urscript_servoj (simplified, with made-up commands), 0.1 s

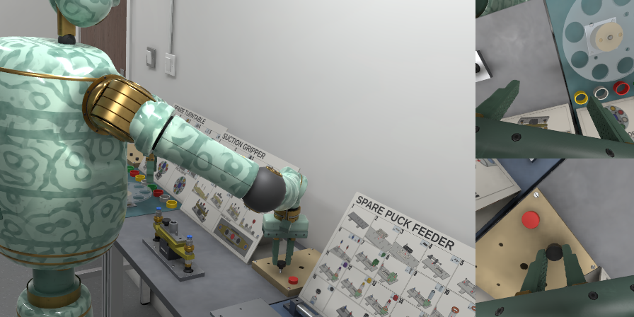R joints 58 42 -74 79 93 -90 8, 493 -286 58, 0 0 -100, -82 58 0, 23. L joints 96 46 -118 105 105 -76 42, 436 242 147, 0 0 -100, 63 78 0, 100. Torso joints 407. Base. Camera -520 -1181 741, 65 70 -30, 75 -66 7
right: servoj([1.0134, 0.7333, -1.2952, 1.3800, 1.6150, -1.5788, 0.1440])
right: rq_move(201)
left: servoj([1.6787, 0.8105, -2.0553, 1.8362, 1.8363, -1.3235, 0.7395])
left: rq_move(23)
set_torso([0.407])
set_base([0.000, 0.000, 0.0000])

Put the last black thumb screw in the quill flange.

right: servoj([1.0213, 0.7678, -1.2999, 1.4782, 1.6322, -1.6179, 0.0901])
right: rq_move(223)
left: servoj([1.6791, 0.8114, -2.0555, 1.8381, 1.8353, -1.3235, 0.7407])
